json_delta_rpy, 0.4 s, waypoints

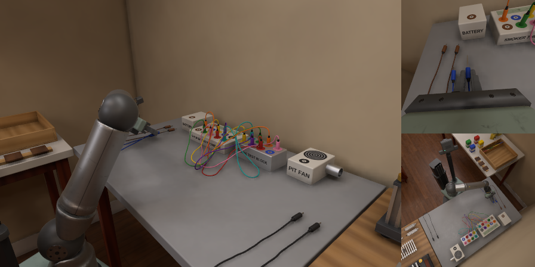R 572 155 39, 76 -17 -63, -26 -96 -5, 12. Base. Camera -221 -666 469, 75 54 -37, 57 -82 -3

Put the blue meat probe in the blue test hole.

{"arm": {"position": {"x": -29.8, "y": -44.7, "z": 84.0}, "rotation": {"roll": 28.4, "pitch": 16.9, "yaw": -2.6}, "grip": 0.00}, "base": {"forward": -0.1, "left": -0.2, "turn_left": 0.0}}
